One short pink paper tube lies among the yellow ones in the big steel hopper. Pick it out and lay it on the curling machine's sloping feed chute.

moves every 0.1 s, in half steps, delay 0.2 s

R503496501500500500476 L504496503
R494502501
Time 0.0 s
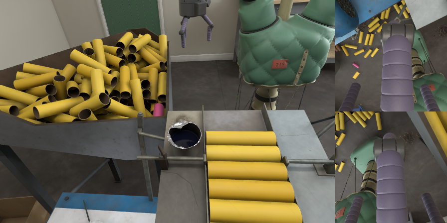C537 R514563431500600500400500510102e545450495 L609535354500600500400500510102e657468427

R481510498499498498500
R456526493497494495500
R430542486496492491500
R408558481494490487500 L501498502
R395570479494488487500
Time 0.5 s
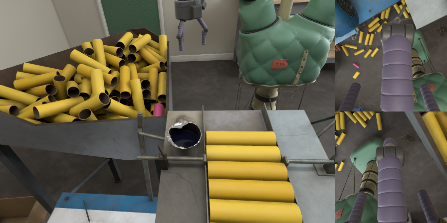C537 R509566430502600499400502508082e543451493 L609535354500600500400500510102e657468427

R391578479494488487500
R391584479495488489500
R395590479496492491500
R402596480
R414606481
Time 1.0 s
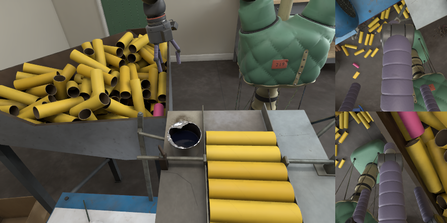C537 R487582425513599496401513499078e527464480 L609535354500600500400500510102e657468427

R428614482
R450614485
R472606489
R490584494
R501562497
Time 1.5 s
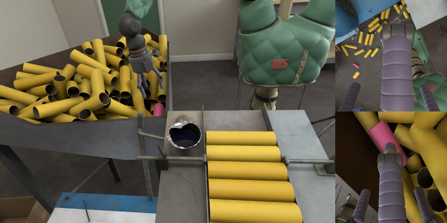C537 R471606421515599496401515498078e511485469 L609535354500600500400500510102e657468427

R504536498
hold
hold
R503498501
hold
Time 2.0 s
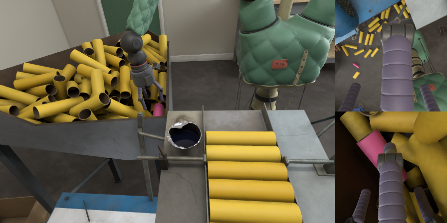C537 R470617420514599496401514498078e507494466 L609535354500600500400500510102e657468427

hold
hold
hold
R504494503
R504492504
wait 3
R505510497502500499500
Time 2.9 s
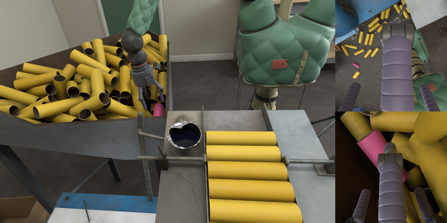C537 R471616420514599496401514498078e508494466 L609535354500600500400500510102e657468427

R506528495503500501500
R510552493504500500500
R513568495505500502500
R513568498504500500500
R513560500
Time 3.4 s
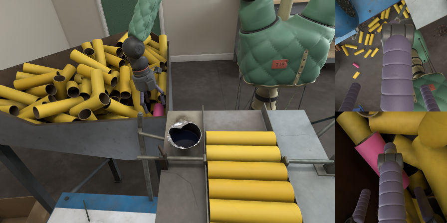C537 R471622419514599498401514498078e507497464 L609535354500600500400500510102e657468427

R507544501
R508530503
R504514503
hold
hold
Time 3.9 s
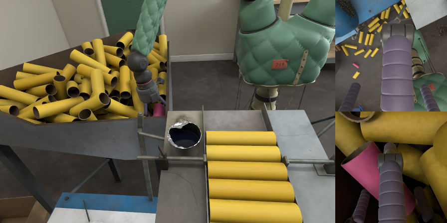C537 R473634419514599499401514499078e505507461 L609535354500600500400500510102e657468427

R503496501500500500483
hold
hold
hold
hold
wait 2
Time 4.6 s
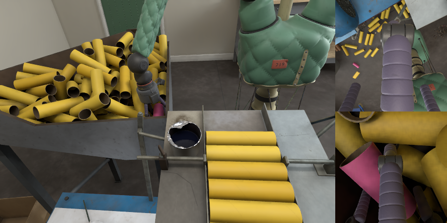C537 R473634419514599499401514499068e505507461 L609535354500600500400500510102e657468427

hold
R500488500500500500497
R498478496
R495458494
R493442495
R492430497
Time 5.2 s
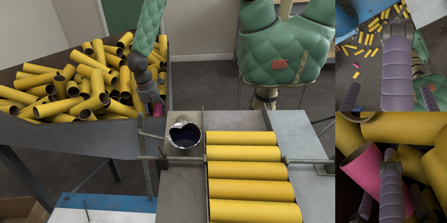C537 R473633419514599499401514499063e505507461 L609535354500600500400500510102e657468427

R493424499
R496434500
R496450502
R499470503500500500500
hold
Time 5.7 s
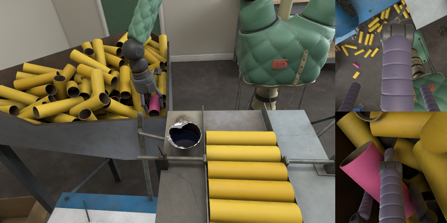C537 R471620418514599499401514499062e507498463 L609535354500600500400500510102e657468427

hold
hold
R500480500500494500500
R498460501500488500500
R494428501501476502500
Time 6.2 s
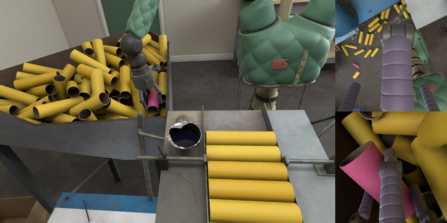C537 R471617418514599499401514498062e508496463 L609535354500600500400500510102e657468427

R493404499501466502500
R499384494501458502500
R508376485501454502500
R528380470500452500500
R546390454502452499500
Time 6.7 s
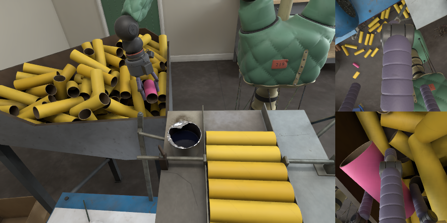C537 R469600417513599503403513477062e511489465 L609535354500600500400500510102e657468427

R566410440502452499500
R580430428503452501500
R591452423501452502500
R596464420501452502500
R600474418500452500500
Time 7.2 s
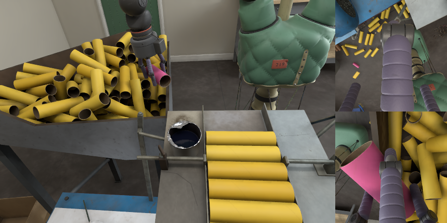C537 R481581405511599508417513445062e520478463 L609535354500600500400500510102e657468427

R602482417500452500500
R602488417500450500500
R602492417500450500500
R602498417501452502500
R602502417501452502500
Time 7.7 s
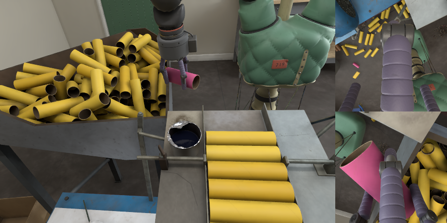C537 R502577387506599512442513420062e528476454 L609535354500600500400500510102e657468427

R603510419500452500500
R600514418500452500500
R597526422500456500500
R591536427500460500500
R576552442500472500500
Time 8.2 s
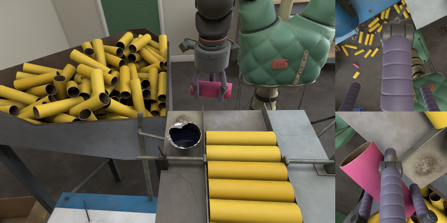C537 R523579370501599514474514405062e538480441 L609535354500600500400500510102e657468427

R558562455498482501500
R536564473
R522560487
R511546495
R506534499
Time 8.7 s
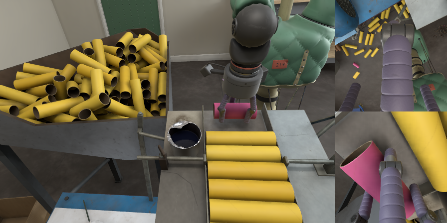C537 R536591359498599514490514402062e545490429 L609535354500600500400500510102e657468427

R504518503
hold
hold
hold
hold
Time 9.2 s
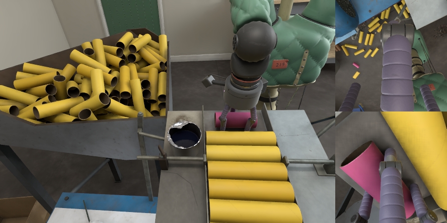C537 R536598358499599514490513401062e545494427 L609535354500600500400500510102e657468427

R503496501500500500511
hold
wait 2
R502494504
R503484501
R502466499
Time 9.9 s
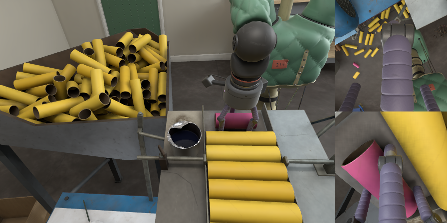C537 R536598358499599514490514401073e545494427 L609535354500600500400500510102e657468427

R504438494
R504410489500500500529
R504390487
R504382485
R504398489
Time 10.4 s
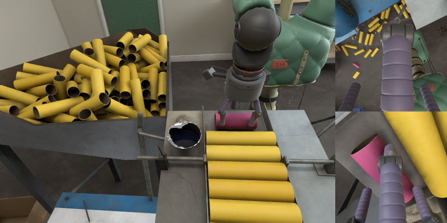C537 R537590357499599514490513401073e546491428 L609535354500600500400500510102e657468427

R504426494
R504458498
hold
R503490501
hold
